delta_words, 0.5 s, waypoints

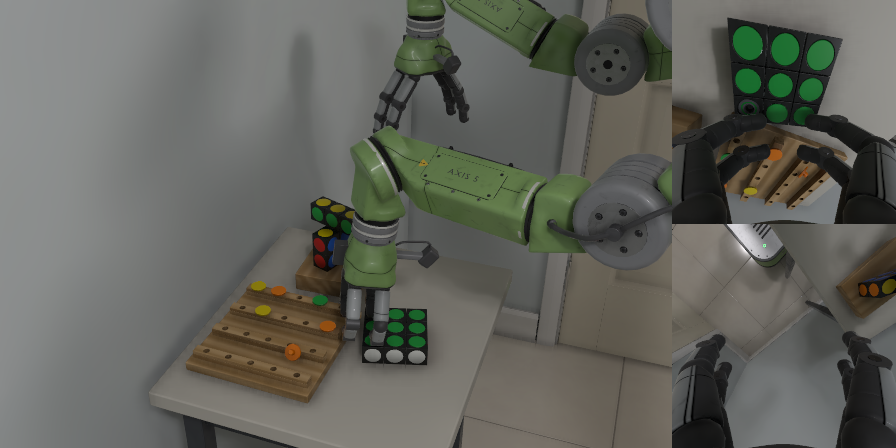R 132 552 1240, 0 100 0, -88 0 -48, 126, tips 18 -74 147, 18 74 147, -18 74 147, -18 -74 147. L 17 703 881, -14 99 -4, 4 -3 -100, 37, tips 19 28 132, 18 -25 131, -18 -22 130, -18 22 130. Base. Camera 1518, -1 52 86, 100 2 0

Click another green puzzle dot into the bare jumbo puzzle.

R right 0m500500500 L down 15 near 8 tipnear 1 close 7t500495499i500502500m500500500r500499500 B500500500
